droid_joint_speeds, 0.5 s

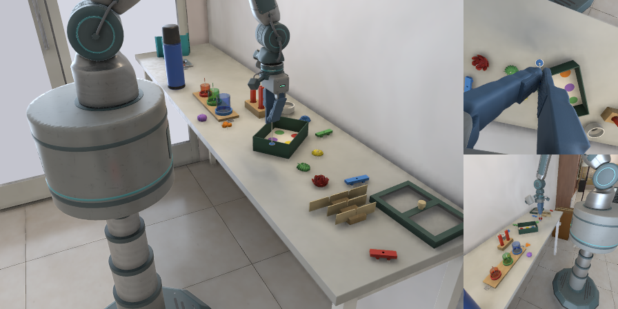R joints 3 40 122 -2 18 -6, 478 -24 151, 0 -1 -100, -10 100 -1, 1. Torso joints 377. Base. Camera 35 -1042 685, 25 82 -51, 95 -31 -4

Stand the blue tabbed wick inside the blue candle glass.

[-0.53, -0.07, -0.01, 0.00, 0.08, 0.53, 1.00, 0.000, 0.000, 0.000, 0.000]
